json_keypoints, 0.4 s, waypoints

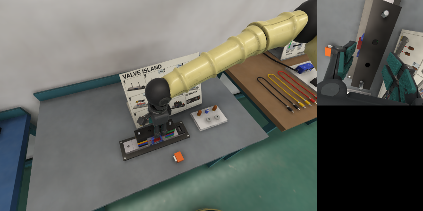R 677 -262 980, 1 1 -100, 80 -60 0, 65. Base. Camera 527 -21 1544, 30 -49 -82, -85 -53 2
{"arm": {"points": [675.1, -264.0, 1099.9, 643.1, -236.6, 979.8, 710.6, -287.9, 980.1]}, "base": [0.0, 0.0, 0.000]}

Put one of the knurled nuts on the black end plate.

{"arm": {"points": [618.0, -339.3, 1122.5, 597.1, -319.4, 1002.4, 642.6, -356.8, 1002.7]}}
